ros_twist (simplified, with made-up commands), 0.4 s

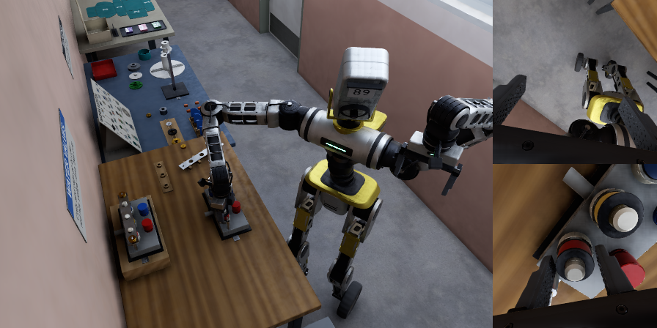R 389 -290 935, 0 0 -100, -94 -34 0, 48. L 274 296 1380, 0 0 -100, 0 -100 0, 110. Base. Camera 1062 353 2097, -56 -44 -70, -59 80 -3

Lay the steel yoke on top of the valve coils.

right_twist: {linear: {x: 0.000, y: 0.000, z: 0.027}, angular: {x: 0.00, y: 0.00, z: 0.00}}
right_gripper: {position: 0.048}
left_twist: {linear: {x: 0.000, y: 0.000, z: 0.000}, angular: {x: 0.00, y: 0.00, z: 0.00}}
left_gripper: {position: 0.110}
cmd_vel: {linear: {x: 0.000, y: 0.000}, angular: {z: 0.000}}
